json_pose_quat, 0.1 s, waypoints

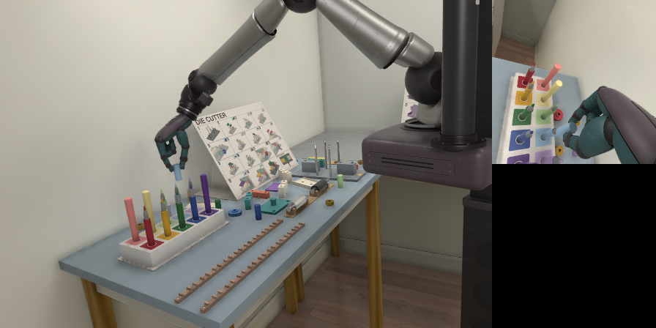R 544 423 190, 0 0 -100, 25 97 0, 5, tips 15 32 124, 16 58 125, 7 45 63, -10 42 56, -22 42 51. Base. Camera -356 853 420, 78 -58 -25, -61 -78 -11
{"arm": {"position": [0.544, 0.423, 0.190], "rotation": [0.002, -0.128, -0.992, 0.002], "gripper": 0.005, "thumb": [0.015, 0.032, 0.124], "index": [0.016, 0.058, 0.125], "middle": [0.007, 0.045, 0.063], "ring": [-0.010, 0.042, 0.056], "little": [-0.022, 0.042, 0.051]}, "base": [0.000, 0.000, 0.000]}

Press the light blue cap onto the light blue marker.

{"arm": {"position": [0.548, 0.429, 0.186], "rotation": [-0.002, -0.121, -0.993, -0.001], "gripper": 0.000, "thumb": [0.017, 0.042, 0.121], "index": [0.017, 0.048, 0.121], "ring": [-0.011, 0.042, 0.056], "little": [-0.021, 0.041, 0.051]}}
